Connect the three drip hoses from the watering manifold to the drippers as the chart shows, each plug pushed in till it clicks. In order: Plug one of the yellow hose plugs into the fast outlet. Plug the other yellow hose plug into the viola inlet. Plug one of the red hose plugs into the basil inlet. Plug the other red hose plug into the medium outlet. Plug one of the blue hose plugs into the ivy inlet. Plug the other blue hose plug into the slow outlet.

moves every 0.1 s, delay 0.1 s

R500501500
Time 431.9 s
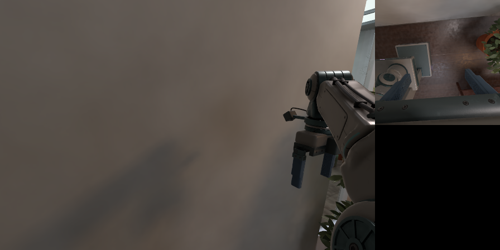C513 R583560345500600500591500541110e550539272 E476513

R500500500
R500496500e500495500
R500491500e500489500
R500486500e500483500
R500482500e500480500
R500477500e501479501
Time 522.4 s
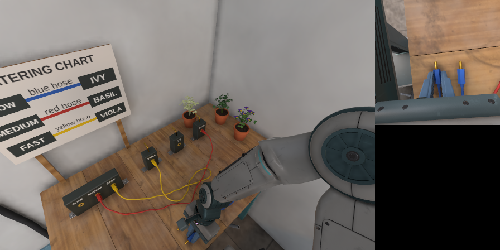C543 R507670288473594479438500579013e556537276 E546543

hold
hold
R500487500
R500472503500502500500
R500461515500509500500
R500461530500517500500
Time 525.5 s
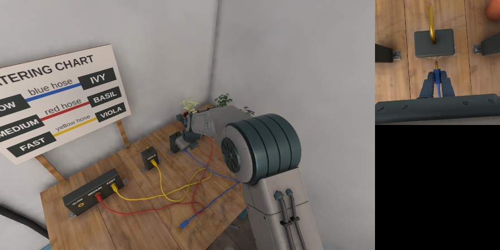C543 R498658375479594526576500565013e532553290 E546543

R496499504
R497500504
R496499505
R495499505
R495499505
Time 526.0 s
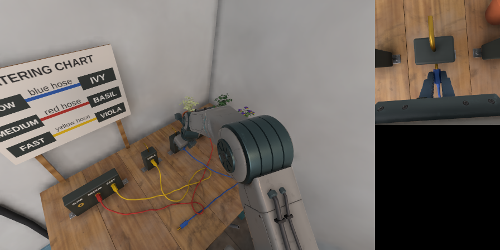C543 R497659377479595525576500565013e530555292 E546543

R494499506
R495499506
R494499507
R493499508
R492499510
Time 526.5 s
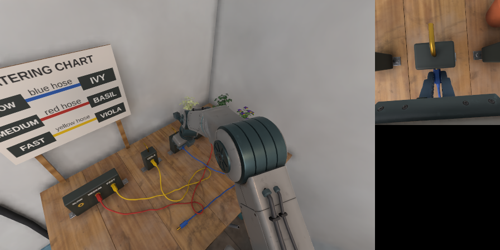C543 R495659379480595524576500565013e529557294 E546543

R492499509
hold
hold
R498499503
R501499499
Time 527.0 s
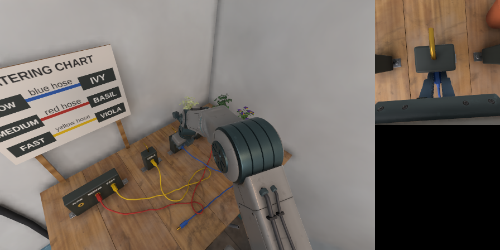C543 R495659380480595524576500565013e529557293 E546543

R501499498
hold
hold
R500499499500500500500
hold
hold
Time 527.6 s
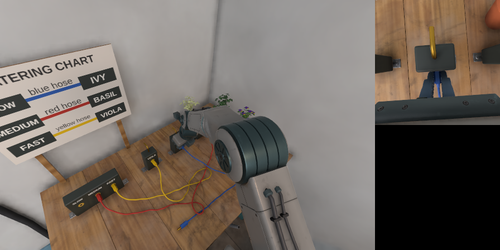C543 R495659379479594526577499564013e529556292 E546543

hold
hold
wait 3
R501500500500500500510
R501500500500500500509
hold
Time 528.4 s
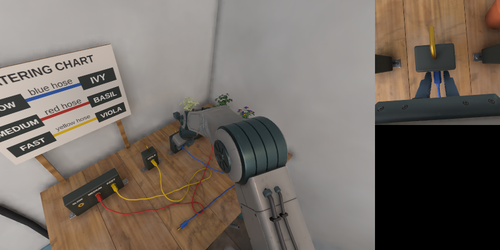C543 R495659379479594526577499564022e529556293 E546543

hold
R500497499500500500514
R503486495500500501500
R506476488500497501500
R507475472500489500500
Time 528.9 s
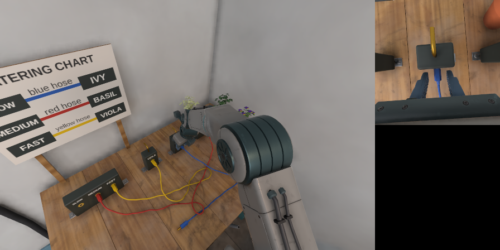C543 R496655378478594526576500565036e530555291 E546543

R505481458500480500500
R502490450499473500500
R501497447499470500500
R500500446499469500500
R500500446500469500500
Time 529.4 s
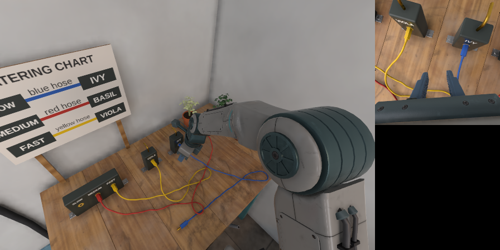C543 R498648354470594515543499590036e542542281 E546543

R501500445500469500500
R502500445499469500500
R502500445499469500500e511489484
R502500446499469500500e508490484
R502500446499469500500e507491485
